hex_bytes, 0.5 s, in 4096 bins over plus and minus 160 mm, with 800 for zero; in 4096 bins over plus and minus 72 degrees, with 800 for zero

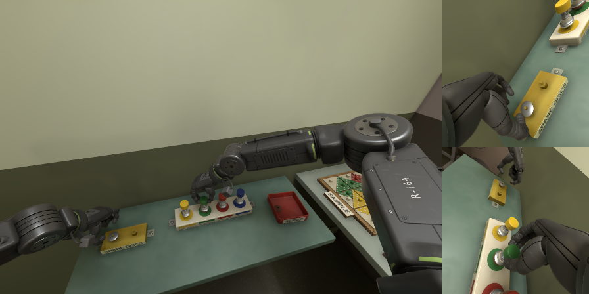R -57 471 379, 2 100 1, -98 2 19, 21, tips 13 21 104, 20 54 105, 5 55 105, -8 35 47, -18 35 43. L -330 499 287, 0 100 0, -14 0 -99, 23, tips 13 -14 90, 14 -64 92, 5 -37 62, -8 -34 55, -18 -33 50. Base. Camera 1317, 0 56 83, 100 0 0

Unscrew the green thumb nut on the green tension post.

7FE7F67F47FA802385EDF8037CC81180582180580281F80C7F480B7F68008008008027FD801800800800B45800800800800800800800800800800800800800800800800800800
